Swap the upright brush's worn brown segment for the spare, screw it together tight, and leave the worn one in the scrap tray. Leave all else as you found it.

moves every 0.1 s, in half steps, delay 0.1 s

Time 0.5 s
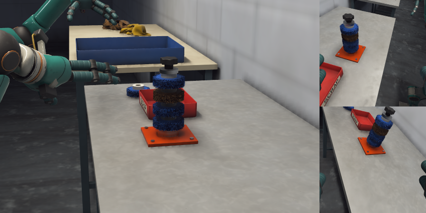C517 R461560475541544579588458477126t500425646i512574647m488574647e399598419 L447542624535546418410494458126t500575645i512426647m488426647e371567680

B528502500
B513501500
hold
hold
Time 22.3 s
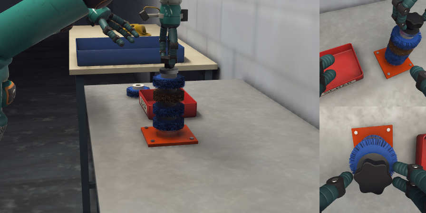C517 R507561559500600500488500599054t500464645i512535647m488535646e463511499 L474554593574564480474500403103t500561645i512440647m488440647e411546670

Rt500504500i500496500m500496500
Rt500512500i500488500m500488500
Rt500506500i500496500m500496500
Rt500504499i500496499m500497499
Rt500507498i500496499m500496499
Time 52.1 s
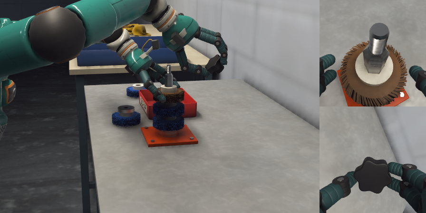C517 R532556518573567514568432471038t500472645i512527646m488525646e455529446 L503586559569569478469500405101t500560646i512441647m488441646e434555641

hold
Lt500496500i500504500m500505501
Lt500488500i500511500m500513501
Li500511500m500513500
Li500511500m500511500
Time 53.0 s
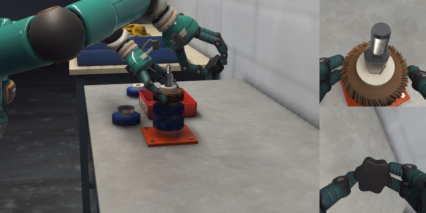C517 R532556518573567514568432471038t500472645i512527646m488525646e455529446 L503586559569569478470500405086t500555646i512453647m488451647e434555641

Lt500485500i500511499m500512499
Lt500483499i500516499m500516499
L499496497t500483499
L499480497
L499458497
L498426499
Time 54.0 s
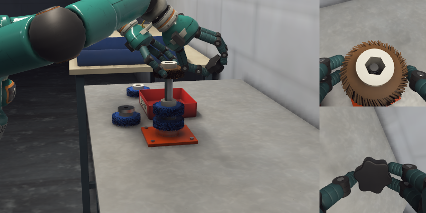C517 R532556518573567514568432471038t500472645i512527646m488525646e455529446 L503566559569569478470500405081t500552645i512454647m488453647e435544639

L502446534498496499500
L503476562498492499500
L503498587500490500500
L505520602500488500500
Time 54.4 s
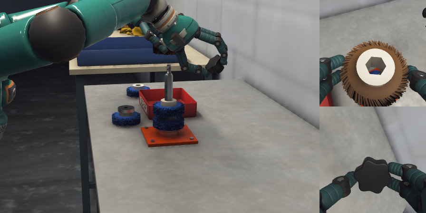C517 R532556518573567514568432471038t500472645i512527646m488525646e455529446 L504553566570569480472500404081t500552645i512455647m488454647e432538642

L503536606500488500500e459518567
L503548602500488500500
L502556597500488500500
L501560595500488500500
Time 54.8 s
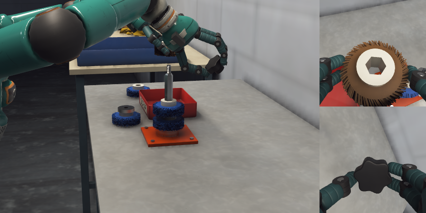C517 R532556518573567514568432471038t500472645i512527646m488525646e455530446 L505560588571569486481500402081t500552645i512455647m488454647e424542657

L501564595500488500500
L501566593500490500500
L501570589502490501500
L499580573502492501500
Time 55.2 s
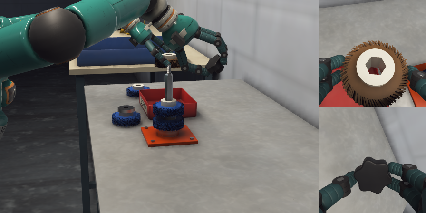C517 R532556518573567514568432471038t500472645i512527646m488525646e455530446 L505574609572569491489500401081t500552645i512455647m488454647e414549668

L500586552500494500500
L502572528500496500500
L501552511
L500524500
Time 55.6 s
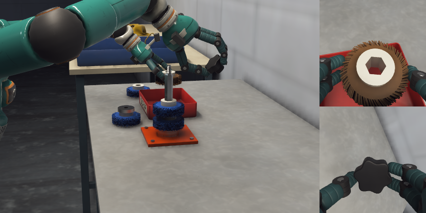C517 R532556518573567514568432471038t500472645i512527646m488525646e455530446 L505591621572569495493500400081t500552645i512455647m488454647e407557673

L498508499
hold
hold
L502514501
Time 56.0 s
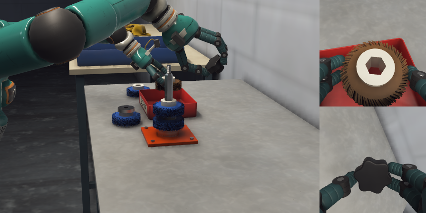C517 R532556518573567514568432471038t500472645i512527646m488525646e455530446 L505594621572569495493500400081t500552645i512455647m488454647e407559673

L503532503e497508501
L501556503
L501568503
L500562500
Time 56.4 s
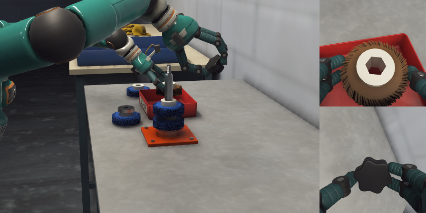C517 R532556518573567514568432471038t500472645i512527646m488525646e455530446 L506601621572569495493500400081t500552645i512455647m488454647e406561673

L500546500
L500532500
L499522502
L499510502
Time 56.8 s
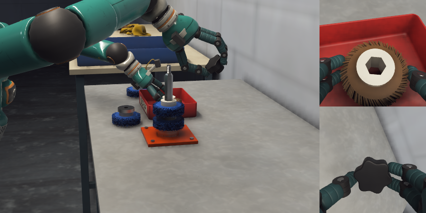C517 R532556518573567514568432471038t500472645i512527646m488525646e455530446 L506611621572569495493500400081t500552645i512455647m488454647e406567672

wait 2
L500502500t500486500i500510499m500511499
L500500500t500495500i500504500m500504500
Lt500501500i500499500m500499500
L500496500t500502500i500498500m500498500
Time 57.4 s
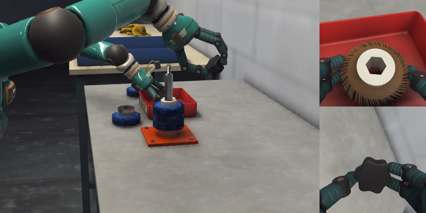C517 R532556518573567514568432471038t500472645i512527646m488525646e455530446 L506612621572569495493500400082t500553645i512455647m488454646e406567672

L500482500t500503500i500496500m500496500
L500462500t500504500i500495500m500495500
L497434501t500508500i500488500m500489500
L495418503500498500500t500505500
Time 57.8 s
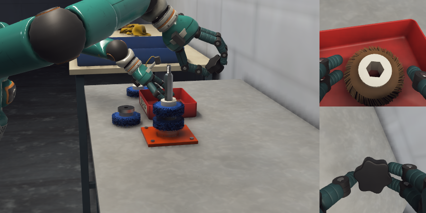C517 R532556518573567514568432471038t500472645i512527646m488525646e455530446 L506607621572569495493500400090t500557645i512450647m488450646e406565673

L488420511500494500500t500502500
L476438524500488500500
L461464544499478502500e468468521
L447484559500470500500
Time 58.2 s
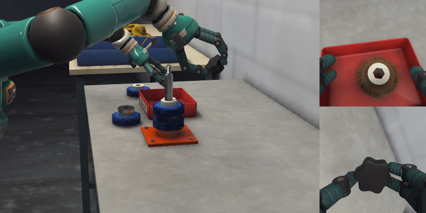C517 R532556518573567514568432471038t500472645i512527646m488525646e455530446 L503593624573569499498500400102t500561645i512441647m488442646e404558675

L438496568500466500500
R500500500 L432504573500464500500
L432502575500464500500
L432504575499462502500
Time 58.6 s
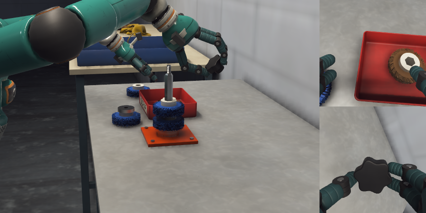C517 R532556518573567514568432471038t500472645i512527646m488525646e455530446 L488591640570569518525500403102t500560645i512441647m488441646e394553680

L434504575501462503500
L435506571502464501500
L442514563500468500500
L454524552500474500500
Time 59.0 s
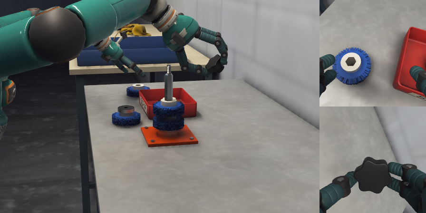C517 R532556518573567514568432471038t500472645i512527646m488525646e455530446 L474592657563569536550500414102t500560645i512441647m488441646e382550684

L472532533500484500500
L489534515499492502500e495500503
L497522503e503502499
hold
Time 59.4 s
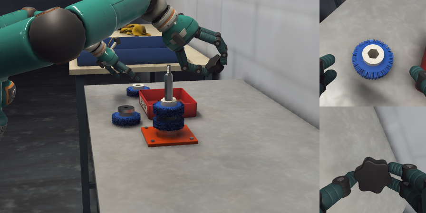C517 R532556518573567514568432471038t500472645i512527646m488525646e455530446 L469598663558569542559499419102t500560645i512441647m488441646e377549686

L500500500
hold
L502502501t500499500i500501500m500501500
L509514505
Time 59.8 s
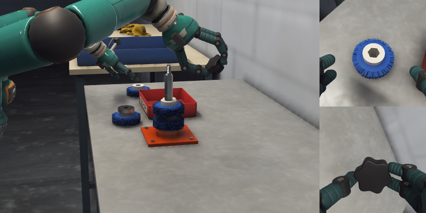C517 R532556518573567514568432471038t500472645i512527646m488525646e455530446 L469599663558569542559500419102t500560645i512441647m488441646e377549686

L519528512502502501500
L532548523
L541562528501504498500
L534556524
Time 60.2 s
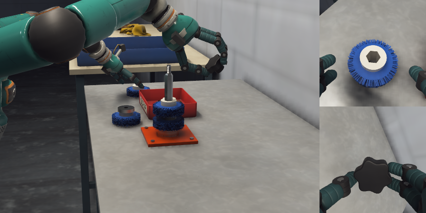C517 R532556518573567514568432471038t500472645i512527646m488525646e455530446 L474607666558569542558500419100t500559645i512442647m488442646e379553685

L522538516
L512518508
hold
hold
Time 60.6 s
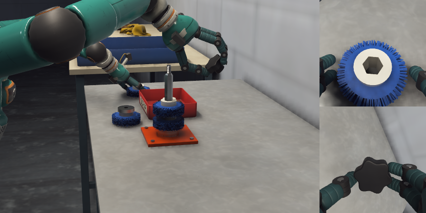C517 R532556518573567514568432471038t500472645i512527646m488525646e455530446 L479613669560569542557500418100t500559645i512442647m488442646e382558685

hold
Lt500492500i500508500m500509500
Lt500488500i500512500m500513500
Li500512500m500513500
Lt500493500i500512500m500513500
Lt500502500i500501500m500503500
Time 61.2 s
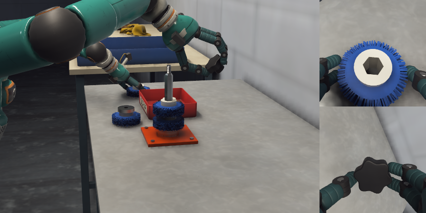C517 R532556518573567514568432471038t500472645i512527646m488525646e455530446 L478613669560569542557500418085t500552645i512450647m488450646e382558685

Lt500495501i500505500m500507500
Lt500486501i500509500m500510500
Lt500483500i500510500m500511500
L500492500t500480499i500514499m500516499
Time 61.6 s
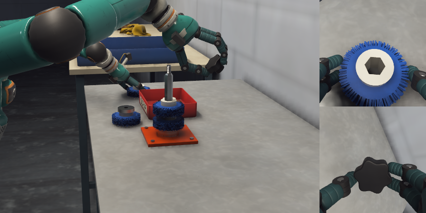C517 R532556518573567514568432471038t500472645i512527646m488525646e455530446 L478613669560569542557500418084t500553646i512452647m488452646e382558685

L500476500i500515499
L502450492500502500500m500517499
L504426480500504500500t500482499
L509418461500508500500e509466499
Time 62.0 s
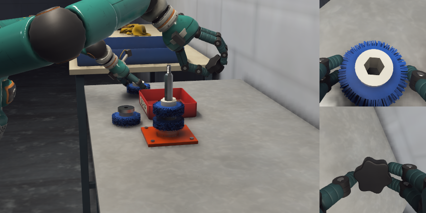C517 R532556518573567514568432471038t500472645i512527646m488525646e455530446 L479608669560569541557500418082t500552646i512452647m488452646e381556685

L513426439500514500500
L517440421499518502500
L523448411500520500500
L523456404500522500500
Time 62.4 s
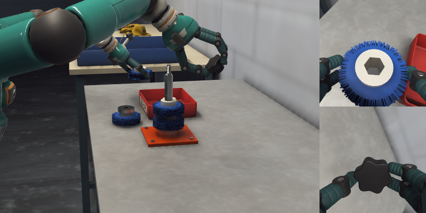C517 R532556518573567514568432471038t500472645i512527646m488525646e455530446 L481592657563569536549500413082t500552646i512452647m488452646e386551683

L523456402500522500500
L523456404500522500500e557490472
L523456404500522500500
L524456407498522499500
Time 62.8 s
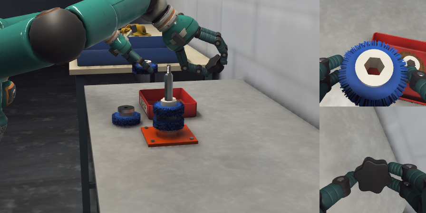C517 R532556518573567514568432471038t500472645i512527646m488525646e455530446 L486583636568569525534500406082t500552646i512452647m488452646e398550678

L523458404497522501500
L523456404500520500500
L523456404500520500500
L524456405500522500500
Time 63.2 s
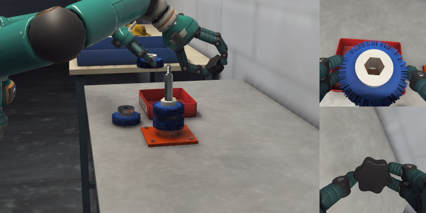C517 R532556518573567514568432471038t500472645i512527646m488525646e455530446 L491573615571569514519500402082t500552646i512452647m488452646e411548670

L524456407500522500500
L522456406498522499500
L523458404498522499500
L523464404501524498500
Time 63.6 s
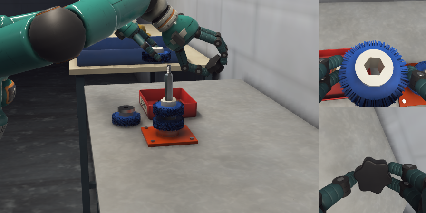C517 R532556518573567514568432471038t500472645i512527646m488525646e455530446 L496564594572569502503500400082t500552646i512452647m488452646e423544658

L522472400501526498500
L522482400498530499500
L521492402498530499500
L518498418500526500500
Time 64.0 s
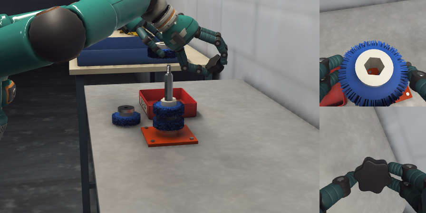C517 R532556518573567514568432471038t500472645i512527646m488525646e455530446 L501558573571569489484500401082t500552646i512452647m488452646e431542645

L511502439500520500500
L507502466498512499500
L502500486
L501500498
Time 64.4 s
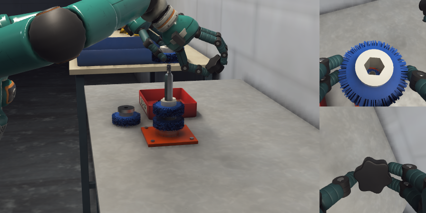C517 R532556518573567514568432471038t500472645i512527646m488525646e455530446 L503558559569569478470500405082t500552646i512452647m488452646e435542637

L500500500501500498500
hold
Rt500515495m500494500
L499506502
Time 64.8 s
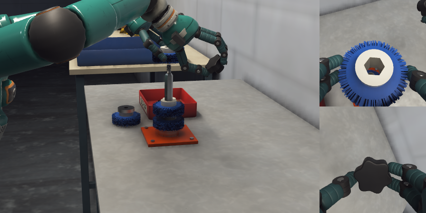C517 R532556518573567514568432471038t500472645i512527646m488525646e455530446 L503558559569569478469500405082t500552646i512452647m488452646e435542637

L501518503500502500500
L501530503
L501536503
L502540501
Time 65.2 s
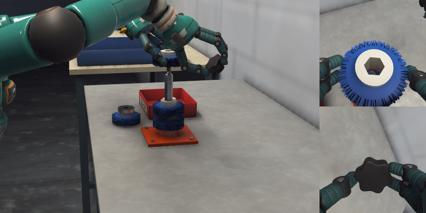C517 R532556518573567514568432471038t500473645i512528646m488526647e455530446 L503562559569569477468500405082t500552646i512452647m488452646e435544638

L502546501
L500554500
L500566500
L500566500e498530506
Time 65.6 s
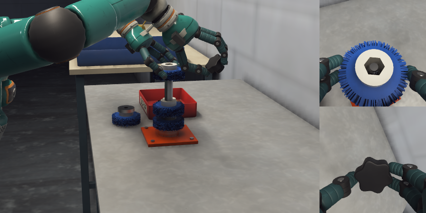C517 R532556518573567514568432471038t500473645i512528646m488526647e455530446 L504572559569569477469500405082t500552646i512452647m488452646e435550639

L500558500
L500542500
L500528500
L500516500
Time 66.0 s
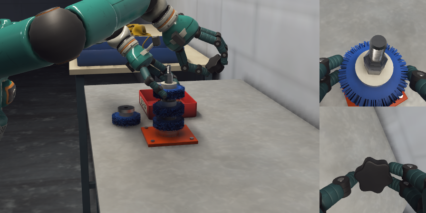C517 R532556518573567514568432471038t500473645i512528646m488526647e455530446 L504584559569569477468500405082t500552646i512452647m488452646e434556641

hold
Rt500513496i500485496m500492498
hold
hold
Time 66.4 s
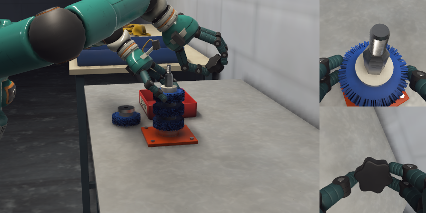C517 R532556518573567514568432471037t500473645i512528646m488526647e455530446 L504586559569568477468500405082t500552646i512452646m488452646e434557641

Lt500491500i500507500m500508500
L500500500t500499500i500500501m500500501
Lt500501500i500498500m500498500
L500498500t500503500i500497500m500497500
L495486503t500504500i500497500m500497500
